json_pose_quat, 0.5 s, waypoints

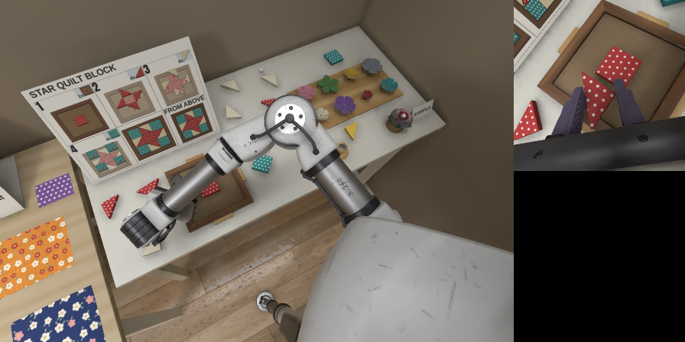R 332 514 68, 65 0 -76, 1 -100 1, 36. Base. Camera 143 273 814, 38 10 -92, 32 -95 3
{"arm": {"position": [0.332, 0.514, 0.068], "rotation": [0.003, 0.938, 0.005, 0.346], "gripper": 0.036}, "base": [0.000, 0.000, 0.000]}

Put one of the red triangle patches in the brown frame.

{"arm": {"position": [0.325, 0.514, 0.057], "gripper": 0.027}}
